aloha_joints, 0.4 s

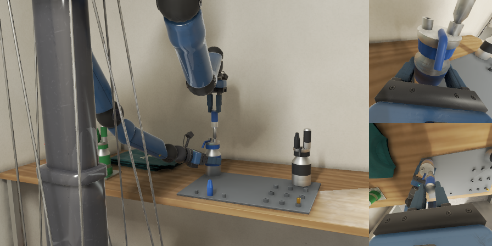R joints -18 46 67 0 -112 -168, 646 -31 1135, 0 1 -100, 11 -99 -1, 26. L joints -17 19 42 137 -19 38, 657 -16 915, 83 -49 -26, -51 -86 0, 71. Torso joints 830. Base. Camera -775 -730 1338, 85 51 -16, 51 -86 -3
[-0.302, 0.328, 0.727, 2.392, -0.329, 0.657, 0.76, -0.313, 0.805, 1.163, 0.006, -1.963, -2.934, 0.27, 0.830, 0.000, 0.000, 0.000]

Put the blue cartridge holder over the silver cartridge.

[-0.303, 0.329, 0.726, 2.391, -0.327, 0.657, 0.64, -0.313, 0.778, 1.111, 0.006, -1.883, -2.933, 0.18, 0.830, 0.000, 0.000, 0.000]
